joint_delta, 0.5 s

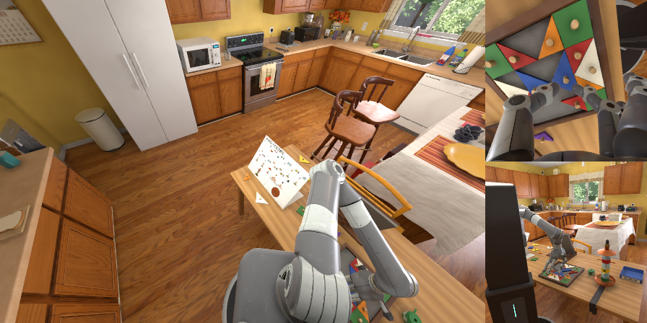R joints 13 91 -60 133 87 82 83, 128 -327 69, -1 1 -100, -23 97 1, 21, tips 0 -24 175, 30 108 169, 0 21 178, -30 112 167. Torso joints 876. Base. Camera 18 165 1003, 66 7 -75, 11 -99 0

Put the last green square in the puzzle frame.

R361457495474466482620501t500500501i500516489m500501500r500514489 T502
